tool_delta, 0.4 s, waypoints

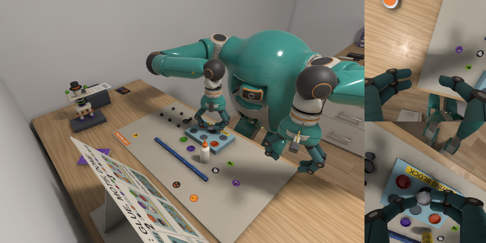R 90 511 652, 1 100 0, 96 -1 -28, 22, tips 0 -23 130, 12 16 131, -12 16 131. L 260 439 391, 0 100 0, -82 0 58, 48, tips 0 33 130, 12 -32 131, -12 -32 131. Base. Camera 557, -3 59 81, 100 5 0

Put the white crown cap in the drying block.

R500504520500500493486t500503499i500498498m500498499 L500500500500500500501t500500501i500500500m500500500
